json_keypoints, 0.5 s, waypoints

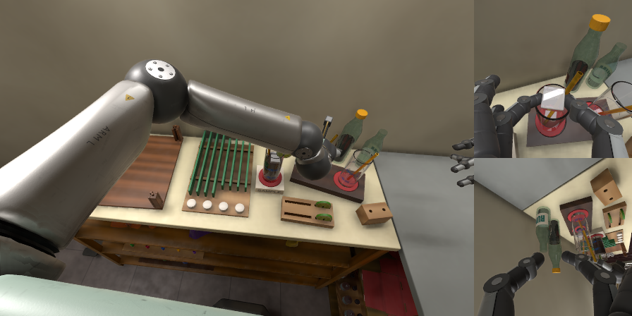R 603 -537 241, 35 60 -71, -87 50 -1, 23, tips 0 -21 145, 23 102 129, 0 20 147, -23 101 130. L 631 -187 187, 77 -30 -56, -36 -93 0, 23, tips 0 22 145, 23 -78 145, 0 -19 146, -23 -78 145. Base. Head 8 52. Camera 130 6 721, 61 9 -79, 14 -99 0
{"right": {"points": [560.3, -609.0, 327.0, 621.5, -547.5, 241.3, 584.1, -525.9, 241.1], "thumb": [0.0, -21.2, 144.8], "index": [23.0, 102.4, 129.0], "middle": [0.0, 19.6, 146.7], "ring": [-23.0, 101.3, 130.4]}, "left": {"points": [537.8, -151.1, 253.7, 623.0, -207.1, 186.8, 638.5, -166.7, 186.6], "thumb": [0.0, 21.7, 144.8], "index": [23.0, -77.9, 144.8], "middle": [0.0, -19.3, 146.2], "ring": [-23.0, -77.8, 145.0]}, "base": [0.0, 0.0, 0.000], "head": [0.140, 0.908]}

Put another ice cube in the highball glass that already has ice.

{"right": {"points": [560.4, -608.8, 327.0, 621.8, -547.3, 241.4, 584.1, -525.5, 241.1], "thumb": [0.0, -22.1, 144.7], "index": [23.0, 102.1, 129.2], "middle": [0.0, 20.6, 146.8], "ring": [-23.0, 102.9, 129.1]}, "left": {"points": [543.7, -149.7, 254.6, 631.6, -198.8, 187.7, 641.7, -172.3, 187.6], "thumb": [0.0, 11.6, 141.4], "index": [23.0, -77.7, 144.9], "middle": [0.0, -6.0, 141.9], "ring": [-23.0, -77.5, 145.1]}, "base": [0.0, -0.1, 0.000], "head": [0.143, 0.907]}
